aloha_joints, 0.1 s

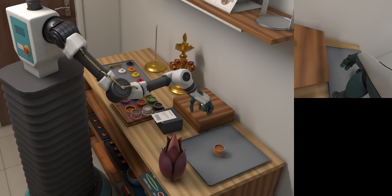R joints 13 46 72 17 -65 51, 442 -639 936, 0 0 -100, 55 -84 0, 64, tips 15 7 124, 24 86 125, 6 86 126, -10 40 66, -21 39 60. Torso joints 447. Base. Camera -758 -1347 1924, 62 55 -56, 67 -74 2
[0.227, 0.801, 1.264, 0.289, -1.132, 0.884, 0.67, 0.015, 0.007, 0.124, 0.024, 0.086, 0.125, 0.006, 0.086, 0.126, -0.010, 0.040, 0.066, -0.021, 0.039, 0.060, 0.447, 0.000, 0.000, 0.000]

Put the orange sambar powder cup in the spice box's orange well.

[0.225, 0.802, 1.268, 0.289, -1.134, 0.885, 0.66, 0.014, 0.007, 0.124, 0.024, 0.086, 0.125, 0.007, 0.087, 0.126, -0.010, 0.040, 0.066, -0.021, 0.039, 0.059, 0.447, -0.010, -0.028, -0.001]
